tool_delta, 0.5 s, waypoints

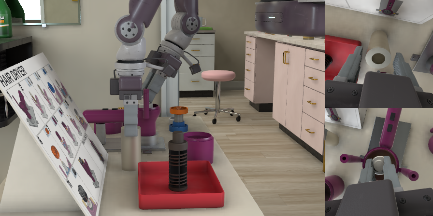R -44 222 1267, -48 85 -24, -45 0 89, 20. L -73 263 1073, -1 100 0, -6 0 100, 60. Base. Camera 361, 0 20 98, 100 0 0

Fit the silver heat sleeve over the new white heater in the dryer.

R493501509501500500480 L501500501500500499500 B500500500
